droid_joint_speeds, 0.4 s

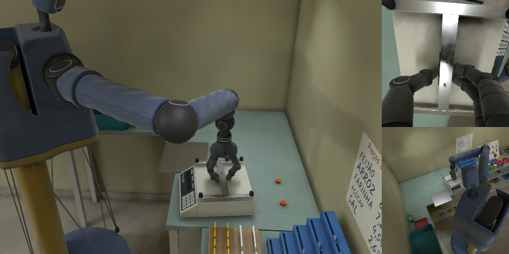R joints 105 73 -119 117 -75 -3 -23, 593 -510 112, 1 0 -100, -91 41 -1, 29, tips 0 -26 176, 15 25 178, -15 26 178. Torso joints 745. Base. Camera -79 -1553 1048, 39 78 -49, 89 -45 -1

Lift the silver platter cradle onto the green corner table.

[0.00, 0.00, 0.00, 0.00, 0.00, 0.00, 0.00, 0.94, 0.000, 0.022, -0.009, 0.000, -0.018, -0.007, 0.000, -0.017, -0.006, 0.000, 0.000, 0.000, 0.000]
